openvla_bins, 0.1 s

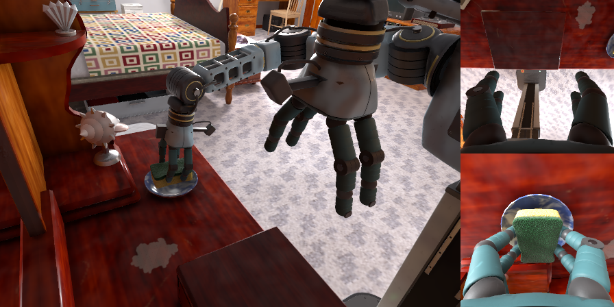R -145 39 765, -22 85 48, 41 53 -74, 49, tips 19 -32 132, 19 34 131, -19 33 132, -19 -33 132. L 103 15 369, -6 83 55, -48 -51 71, 112, tips 19 66 131, 19 -66 131, -19 -66 131, -19 66 131. Camera 519, 6 -83 -55

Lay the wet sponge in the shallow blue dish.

128 130 130 128 128 128 77 128 128 128 128 128 128 128 128 128 128 128 128 128 128 128 128 128 128 255 128 128 128 128 128 128 128 128 128 128 128 128
